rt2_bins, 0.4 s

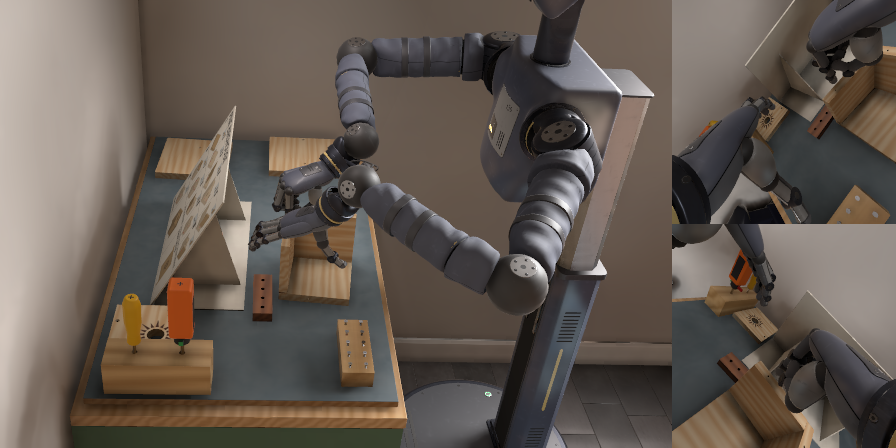R 555 90 188, 26 9 -96, 91 30 27, 0, tips 21 44 81, 18 48 125, 6 44 74, -10 40 66, -22 39 60. L 541 241 208, 0 0 -100, -91 42 0, 96, tips 15 36 106, 22 -130 107, 4 -130 108, -12 -131 104, -31 -125 83. Base. Camera 641 1447 1093, -11 -83 -55, -99 8 8

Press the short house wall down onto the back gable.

0 128 129 117 129 125 132 254 128 128 128 128 128 128 128 128 128 128 128 128 128 128 128 128 128 128 128 128 128 0 128 128 128 128 128 128 128 128 128 128 128 128 128 128 128 128 128 128
